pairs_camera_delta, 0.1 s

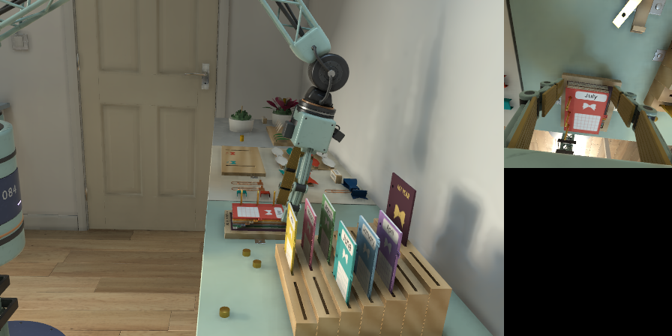R 87 94 1084, -26 93 27, 7 30 -95, 104. Base. Camera 466, 6 -95 -30

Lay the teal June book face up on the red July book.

position x=+1 y=-16 z=-5 rotation rx=+0.0 ry=+0.0 rz=+0.1 | base forward=+0 left=+0 turn_left=+0.0
